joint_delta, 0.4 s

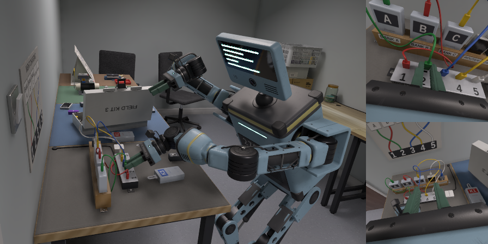R joints 154 50 -83 124 -116 96 78, 535 -234 320, 85 -15 -50, -17 -99 1, 30. L joints 119 -4 -94 75 -152 69 83, 675 -126 63, 85 -15 -50, -17 -98 1, 15. Torso joints 321. Base. Camera 1036 801 630, -50 -79 -35, -86 50 9

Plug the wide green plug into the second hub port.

R499500499499499499500500 L489499494495490493505485 B500500500
